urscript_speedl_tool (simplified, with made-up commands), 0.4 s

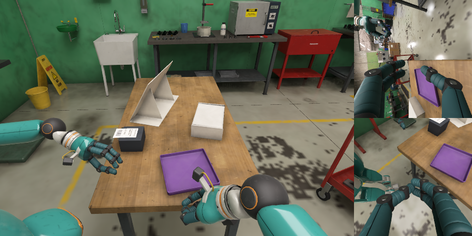R 19 465 309, -49 76 43, 66 0 75, 0, tips 0 -5 145, 12 4 147, -12 4 146. L -211 487 475, 85 44 -30, -42 90 13, 32, tips 0 25 145, 12 -24 146, -12 -24 147. Base. Camera 1495, -1 54 84, 100 2 0

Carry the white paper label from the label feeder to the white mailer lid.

right: speedl(in_tool([0.000, 0.000, 0.000, 0.00, 0.00, 0.00]), a=5)
right: rq_move(255)
right: set_thumb([0.000, 0.000, 0.000])
right: set_index([0.000, 0.000, 0.000])
right: set_middle([0.000, 0.000, 0.000])
left: speedl(in_tool([0.000, 0.000, 0.000, 0.00, 0.00, 0.00]), a=5)
left: rq_move(190)
left: set_thumb([0.000, 0.000, 0.000])
left: set_index([0.000, 0.000, 0.000])
left: set_middle([0.000, 0.000, 0.000])
set_base([-0.036, 0.109, -0.129])
